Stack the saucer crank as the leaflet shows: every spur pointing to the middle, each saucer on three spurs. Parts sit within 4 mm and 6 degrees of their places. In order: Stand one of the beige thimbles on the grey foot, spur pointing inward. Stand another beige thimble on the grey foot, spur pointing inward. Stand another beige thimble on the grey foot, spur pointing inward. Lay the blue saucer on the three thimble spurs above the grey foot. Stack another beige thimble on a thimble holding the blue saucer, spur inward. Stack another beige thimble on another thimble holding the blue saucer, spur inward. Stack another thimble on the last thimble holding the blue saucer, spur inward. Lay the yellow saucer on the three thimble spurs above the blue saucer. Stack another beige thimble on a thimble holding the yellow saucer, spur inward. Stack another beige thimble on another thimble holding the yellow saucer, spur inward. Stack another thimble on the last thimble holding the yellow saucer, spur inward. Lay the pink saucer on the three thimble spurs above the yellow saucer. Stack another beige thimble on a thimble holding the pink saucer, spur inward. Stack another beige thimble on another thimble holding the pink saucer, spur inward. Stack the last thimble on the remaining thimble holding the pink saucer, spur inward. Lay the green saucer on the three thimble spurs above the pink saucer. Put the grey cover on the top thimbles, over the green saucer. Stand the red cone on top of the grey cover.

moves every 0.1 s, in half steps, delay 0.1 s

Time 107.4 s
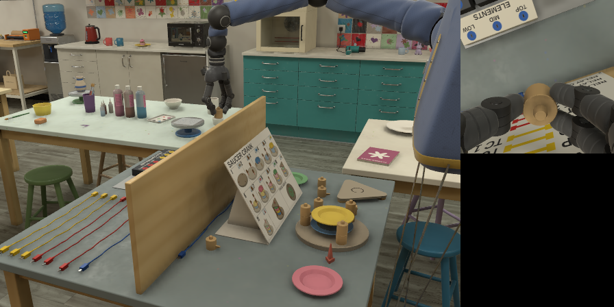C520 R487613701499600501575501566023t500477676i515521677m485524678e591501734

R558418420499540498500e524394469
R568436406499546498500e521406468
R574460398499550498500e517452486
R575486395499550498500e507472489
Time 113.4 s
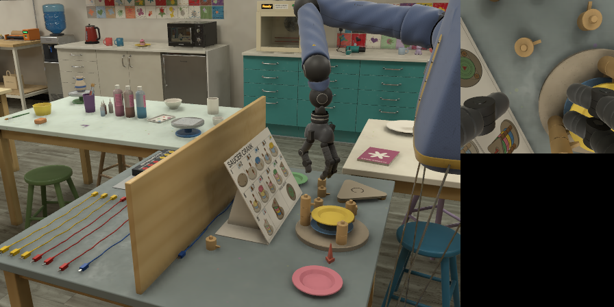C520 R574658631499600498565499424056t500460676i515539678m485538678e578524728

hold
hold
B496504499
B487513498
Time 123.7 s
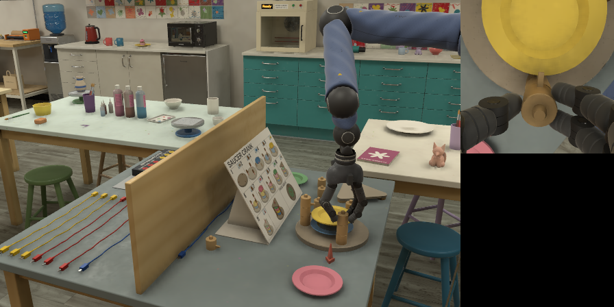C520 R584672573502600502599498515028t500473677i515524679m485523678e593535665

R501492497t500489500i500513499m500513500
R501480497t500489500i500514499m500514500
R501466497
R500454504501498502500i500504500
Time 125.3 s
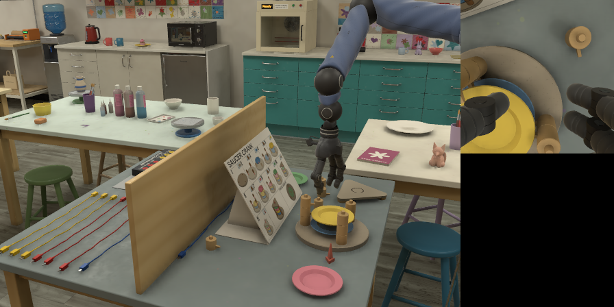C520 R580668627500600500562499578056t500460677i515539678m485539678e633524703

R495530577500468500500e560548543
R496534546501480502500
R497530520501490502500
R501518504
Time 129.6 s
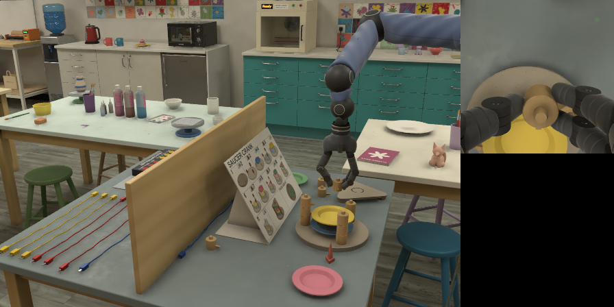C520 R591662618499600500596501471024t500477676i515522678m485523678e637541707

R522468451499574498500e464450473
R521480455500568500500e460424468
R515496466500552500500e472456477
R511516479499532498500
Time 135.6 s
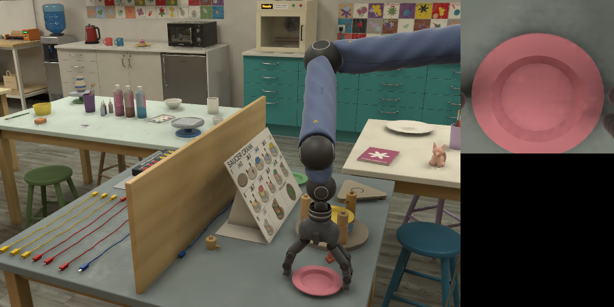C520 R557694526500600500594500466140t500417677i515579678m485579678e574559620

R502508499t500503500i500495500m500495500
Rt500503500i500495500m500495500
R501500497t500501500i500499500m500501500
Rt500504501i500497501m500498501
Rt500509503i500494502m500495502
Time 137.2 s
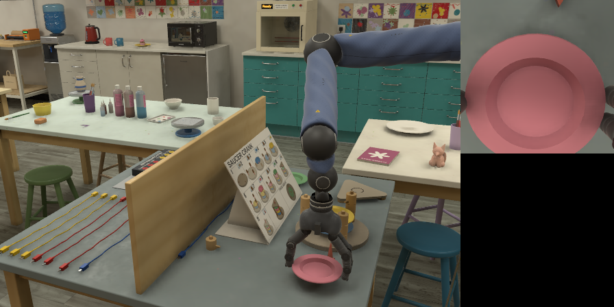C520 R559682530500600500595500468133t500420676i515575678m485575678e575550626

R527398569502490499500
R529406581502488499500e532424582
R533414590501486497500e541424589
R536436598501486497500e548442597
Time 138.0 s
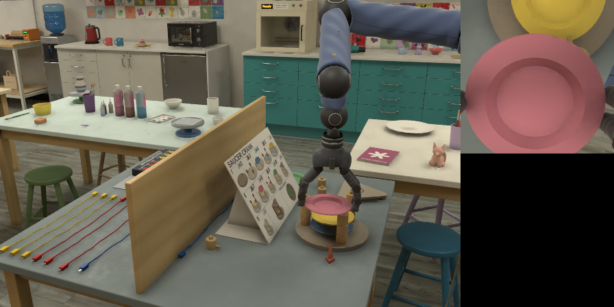C520 R573656571499600500599501489133t500420676i515575678m485575678e595526666

R542500615500484500500e583490603
R537508597501486497500e572500586
R530516576501488497500e557510564
R515524546502492499500
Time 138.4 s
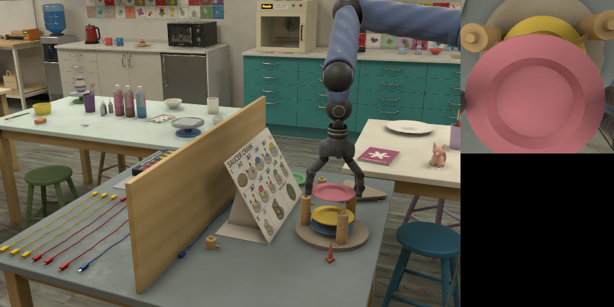C520 R581658593500600499600500500133t500420676i515575678m485575678e610526685

R509528522
R504518505
R502504499
hold
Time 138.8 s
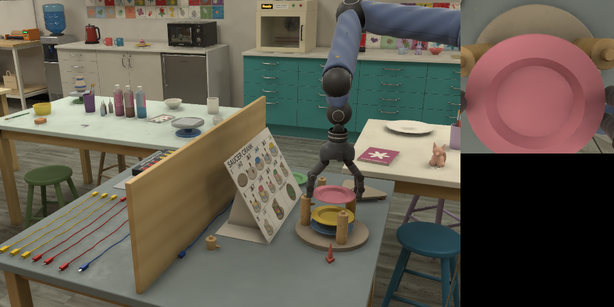C520 R582663596500600500600500502133t500420676i515575678m485575678e612529687

hold
R501510497
R499522496
R499530496
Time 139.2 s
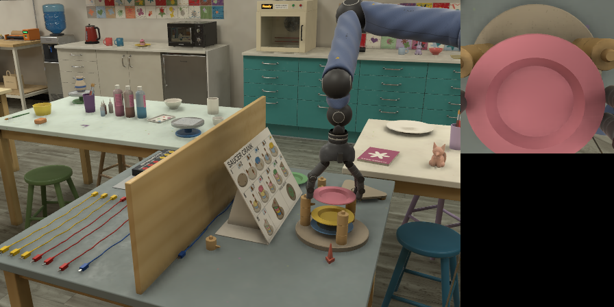C520 R582665596500600500600500501133t500420676i515575678m485575678e611531687

R501528497
R503524497
R501518497
R501516497
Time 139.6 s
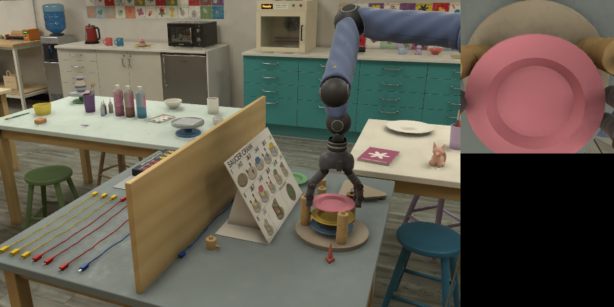C520 R582671596500600500600500501133t500420676i515575678m485575678e610536686

R501512497
R501506497
hold
hold
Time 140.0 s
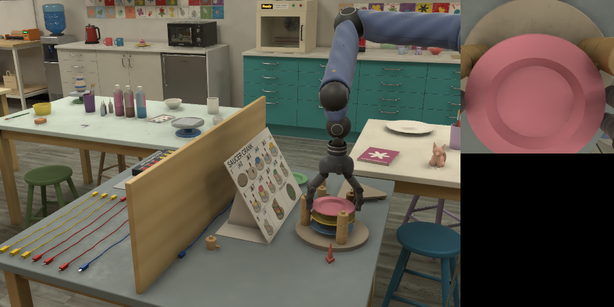C520 R582673596500600500600500501133t500419676i515575678m485575678e610537686

Rt500506502i500496501m500496501
R501496497t500501500i500500501m500500501
Rt500499500i500502500m500502500e503496503
R501496497t500497500i500502500m500502500
R500494496t500496500i500503500m500503500
R500492496t500493500i500509500m500508500
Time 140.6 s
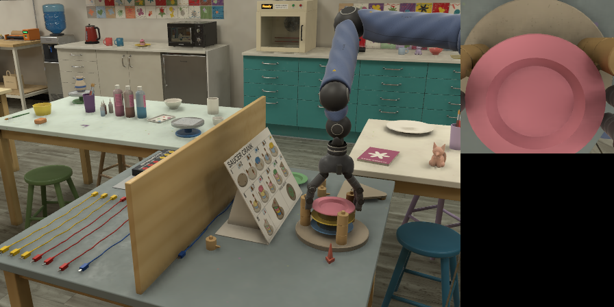C520 R582673596500600500600500501138t500417676i515577678m485578678e610536686

R501482497i500510500m500509500
R502468499
R502444499i500502500
R501428497e514448508
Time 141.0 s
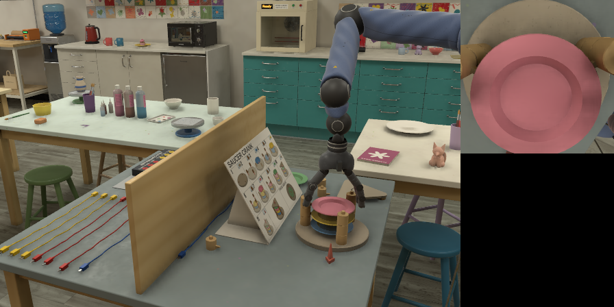C520 R582668596500600500600500501152t500410676i515588678m485587678e611532687

R501434497t500501500
R501454497
R501478497
R499490498
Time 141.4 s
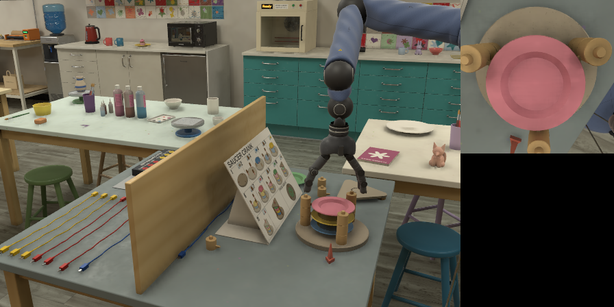C520 R582656596500600500600500501152t500411676i515588678m485587678e613524687

hold
hold
R502502516500498500500t500505500i500496500m500496500
R505506541t500513500i500488500m500488500
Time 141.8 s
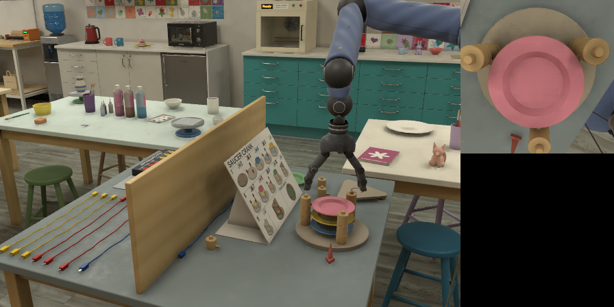C520 R582656596500600500600500502152t500412676i515587678m485587678e614524688

R508510572500498500500i500488500m500489500e559506552
R511514594500496500500t500509500i500489500m500489500e576504563
R512516609500496500500t500505500i500489500m500489500e589508569
R512518615500496500500t500505500i500489500m500489500e598514571
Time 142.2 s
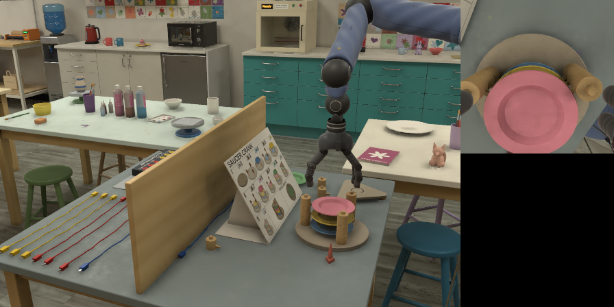C520 R583659614500600500600500504125t500426677i515573678m485573679e629525701

R511520618500496500500t500506500i500489500m500489500e601514566
R509520619501496502500t500507500i500488500m500489500e597512557
R511518618503496501500t500508500i500488500m500489500e592510550
R511516618503496501500t500508500i500488500m500489500e587512542
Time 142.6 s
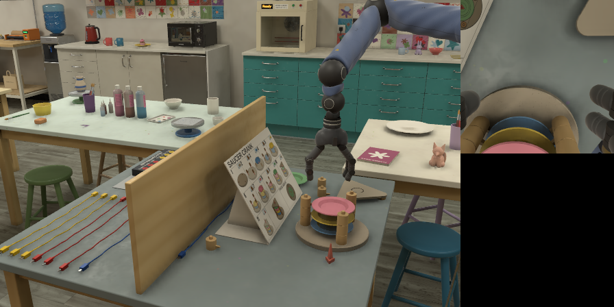C520 R586664640500600499600500507103t500433677i515558678m485558678e650527713

R512518620502496499500t500509500i500488500m500489500
R510518620500496500500t500509500i500488500m500488500e595540541
R510518620501496502500t500509500i500490500m500488500e588542533
R513520617503496501500t500509500i500495500m500495500
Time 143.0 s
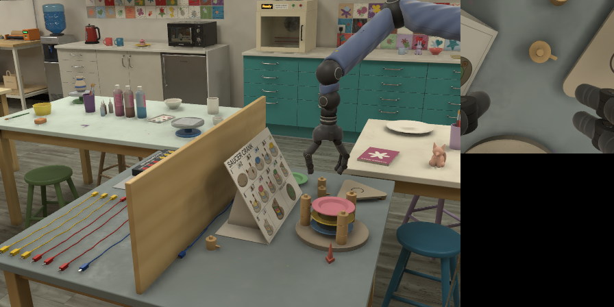C520 R588668666500600499599500511078t500444677i515543678m485545678e669533721

R509520608503496501500t500511500i500497500m500496500
R507522591t500512500i500498500
R505524562503498501500t500501499i500496499m500496499
R506522536t500502500i500499500m500499500
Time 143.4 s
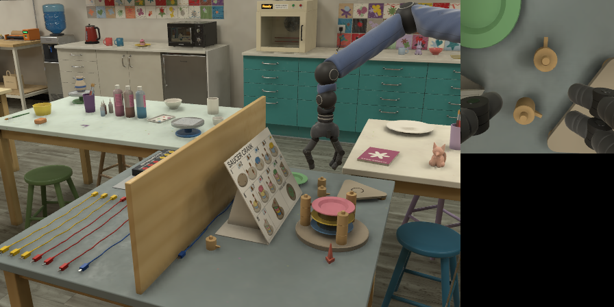C520 R590674688500600499599500513060t500457677i515539678m485539678e679536724

R503512514t500503500i500499500m500498500
R500502500t500508499i500496499m500496499
R499496496500500500500t500501500i500499500m500500499
Rt500500501i500501500m500502500
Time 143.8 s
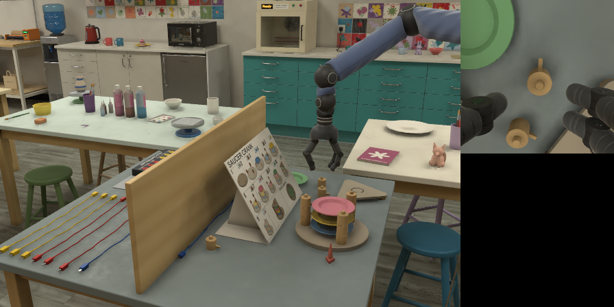C520 R591676692500600500599500514055t500460676i515537678m485537678e679537724

Rt500499501
R501502497t500504500i500496500m500496500
R501520502t500506499
R502540506m500495500
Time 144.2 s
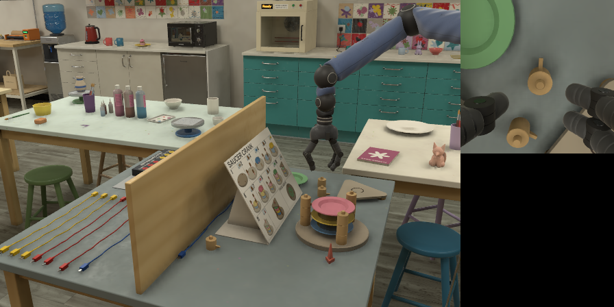C520 R591677692500600500599500514052t500462677i515535678m485536678e679538724

R502550506t500505500i500496500m500496500e496546501
R501548502t500504500i500496500m500496500
R503542501t500504500i500496500m500496500
R501530497t500504500i500496500m500496500
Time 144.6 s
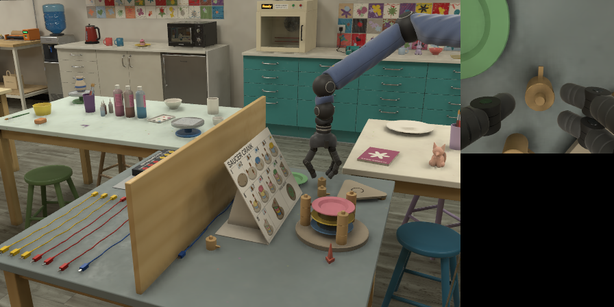C520 R591688693501600500599500514040t500468676i515530678m485531678e677545724

R503520497t500504500i500496500m500496500
R501512497t500504500i500496500m500496500
R501506497t500504500i500496500m500496500
R501504497t500504500i500496500m500496500
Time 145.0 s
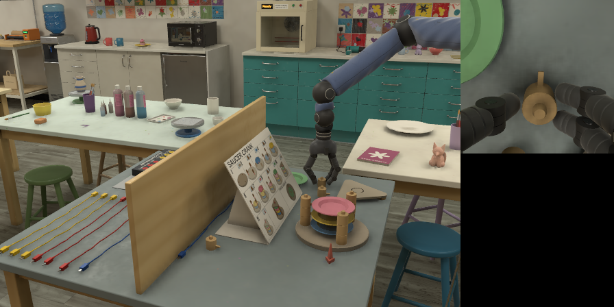C520 R591693693500600500599500514031t500473676i515526678m485526678e676547724

Rt500504500i500496500m500496500
Rt500499500i500501500m500496500
Rt500503499i500498499m500498499
Rt500508497i500495498m500496498
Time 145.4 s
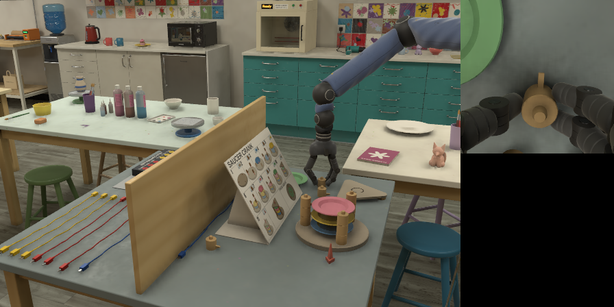C520 R591693693500600500599500514027t500474676i515524678m485523678e676548724

hold
Rt500507498m500496499
Ri500495499m500495499
hold
Rt500507498i500494499m500494499
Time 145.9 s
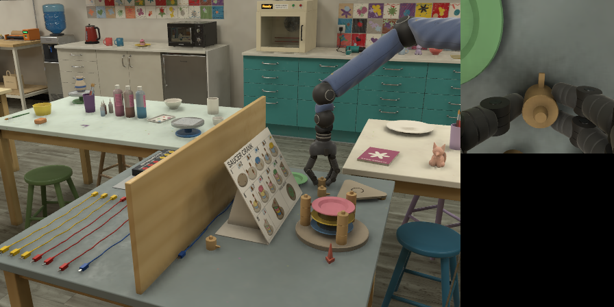C520 R591693693500600500599500514025t500476676i515523678m485523678e676548724

hold
Rm500494498
Rt500509497i500493498
Rm500494498
hold
Rm500493498
R501492497t500510497
R500474496i500493498
R498454490500506500500i500492498
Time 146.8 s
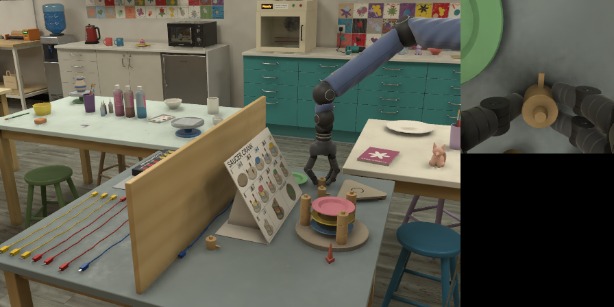C520 R591693693500600500599500514024t500476676i515523678m485523677e677547724

R491436471500520500500m500492498
R482430447500534500500t500510497
R472434421502550499500
R463444405501564497500
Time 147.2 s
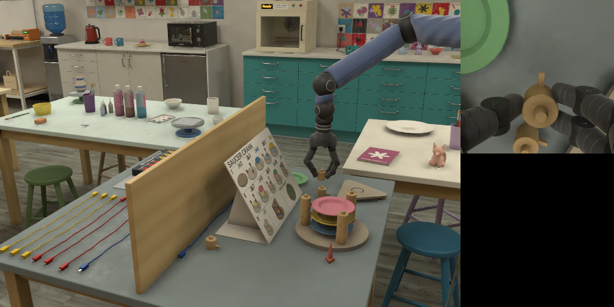C520 R588680686499600500600501495024t500476676i515523678m485523678e674543723

R460450397499570498500
R459452394500572500500
R461454393500572500500
R462454395499572498500
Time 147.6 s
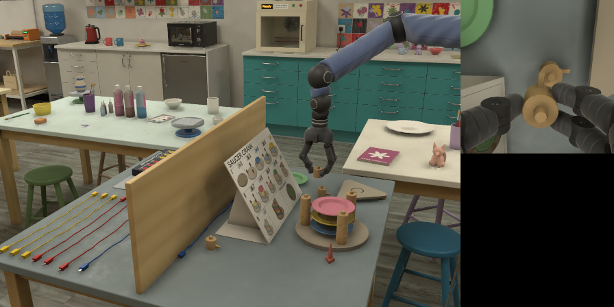C520 R579670664499600501584501446024t500476676i515523678m485523678e660543719

R463454394499572498500e421496466
R461454393500572500500e419492463
R461456393500572500500
R461454393500574500500
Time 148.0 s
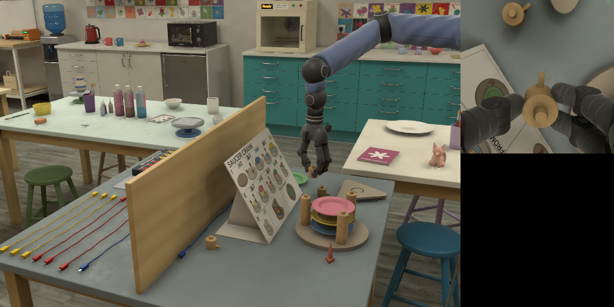C520 R571660641500600501545501411024t500476676i515523678m485523678e641542710

R462454395498572501500
R461456395498572501500
R466462402499568498500e419454439
R467474410499562498500e424426437
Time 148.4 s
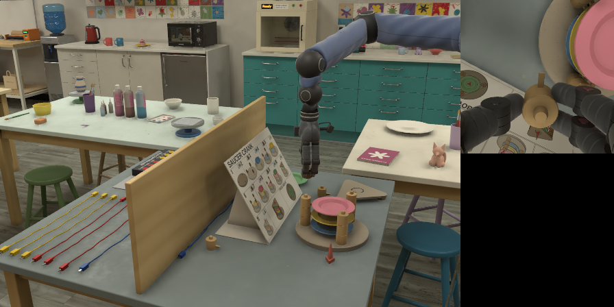C520 R562651619500600500493500400024t500476676i515523678m485523678e624538698

R473488429500548500500e440438444
R487512456500530500500e465462464
R494514479498516501500e481474477
Re495492493
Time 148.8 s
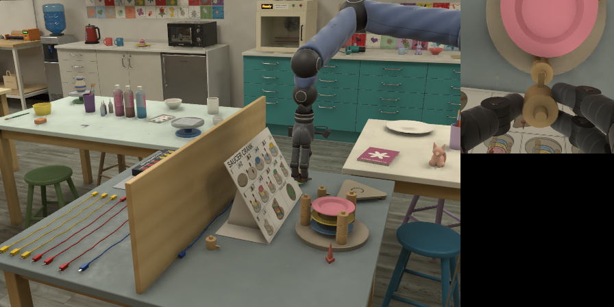C520 R557650607500600501465501406024t500476676i515523678m485523678e614528689

hold
hold
hold
R512514493
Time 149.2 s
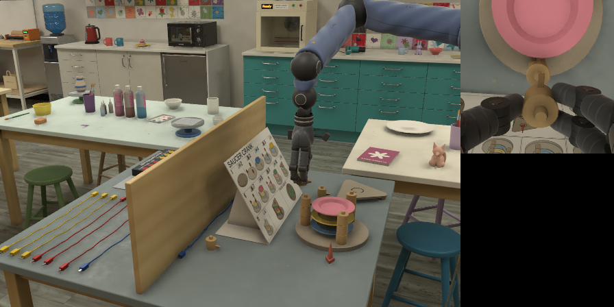C520 R557652606500600500462500407024t500476676i515523678m485523678e613526688

R522532489
R522538491
R513530495
R505524496
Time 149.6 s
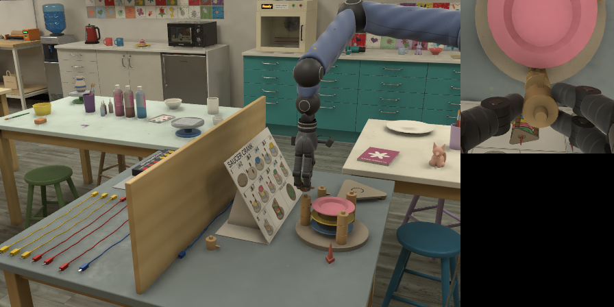C520 R560659605500600500462500407024t500476676i515523678m485523678e613532689

R501518497
R501514497
R501512497
hold
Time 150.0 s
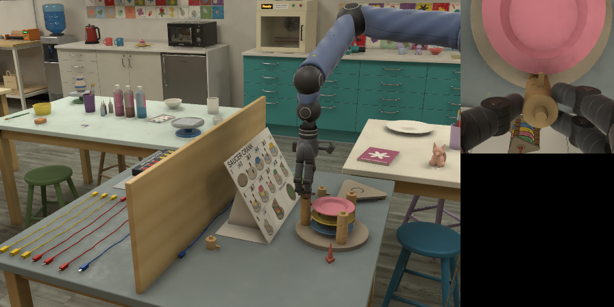C520 R561663605500600500462500407024t500476676i515523678m485523678e613534688

hold
Rt500507498i500494498m500494498
R501498497t500502499i500498499m500498499
R501496497t500499500i500501500m500501500
Rt500498500i500502500m500502500
R503494497t500497500i500503500m500503500
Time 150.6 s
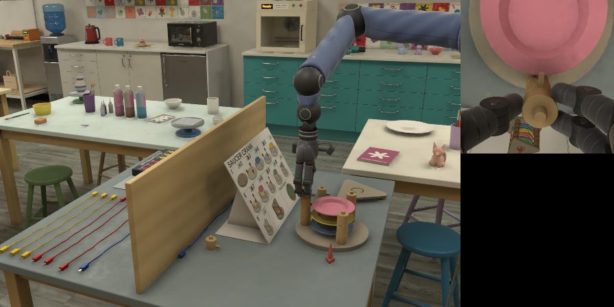C520 R561663605500600500462500407027t500474676i515524678m485524678e613534688

R503490497t500496500i500504500m500504500
R501478497t500488500i500512500m500512500
R501462497t500488500i500513500m500513500e504474500
R501444497
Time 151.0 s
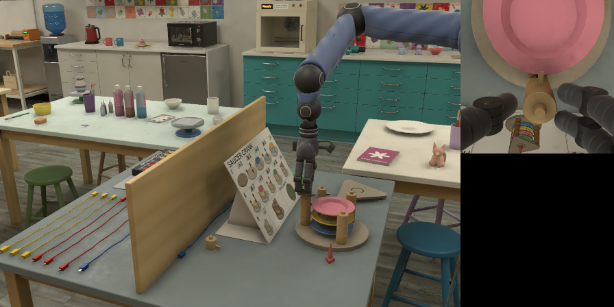C520 R561659605500600500462500407048t500464676i515534678m485534678e613531689

R502438499i500504500
R508456516500498500500
R517480538
R529500570502498499500e558496550
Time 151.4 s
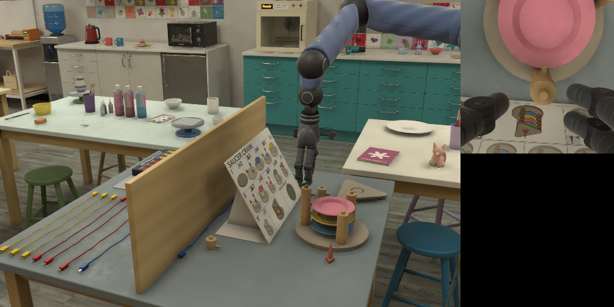C520 R562650609500600500463500407056t500460676i515538678m485539678e618526693

R540510592502496499500e575500561
R545520605500494500500e591512570
R546528609500494500500e594520566
R547538610500496500500e597524563
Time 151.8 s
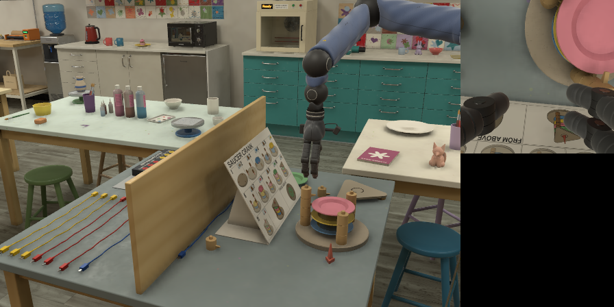C520 R571655631500600500467500406056t500460676i515538678m485539678e636527706

R546540607500496500500e594524556
R545544607502496499500e592526550
R543546606502496499500e590530545
R542552597502496499500e578532534
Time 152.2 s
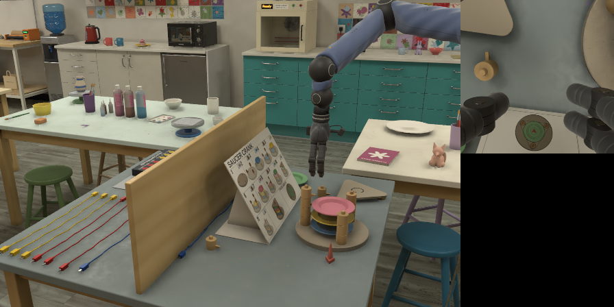C520 R581665655500600499470499405056t500460676i515538678m485539678e656532717

R537552584503496501500e569528529
R524546557501496502500e543528516
R514536531e523522508
R505522509
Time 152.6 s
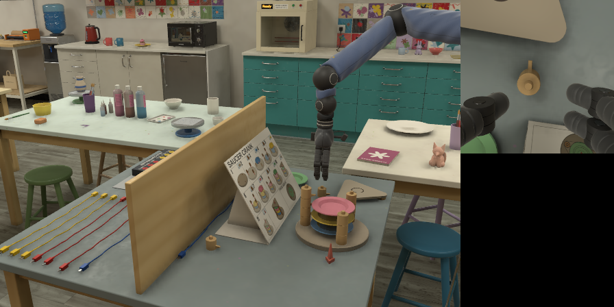C520 R587676669500600499472499404056t500460676i515538678m485539678e666538721

hold
R501496497
hold
hold
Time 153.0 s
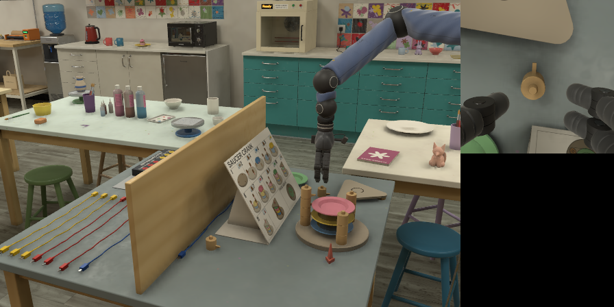C520 R587676669500600500472500404056t500460676i515538678m485539678e667538721

hold
R501520502t500504500i500495500m500495500
R500544506
R500554506t500504500i500495500
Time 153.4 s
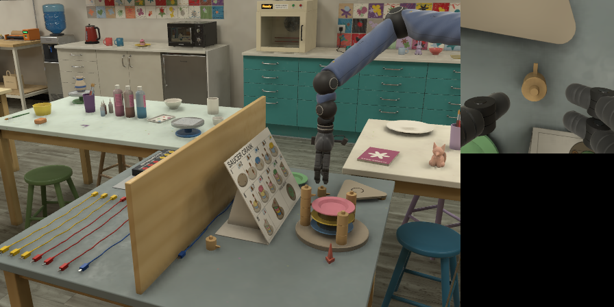C520 R587681670500600500472500404050t500463676i515535678m485536678e666541721

R501546502t500504500i500495500m500495500
R502538499t500504500i500495500e487520494
R501530497t500504500i500495500m500496500
R501522497t500504500i500495500m500496500
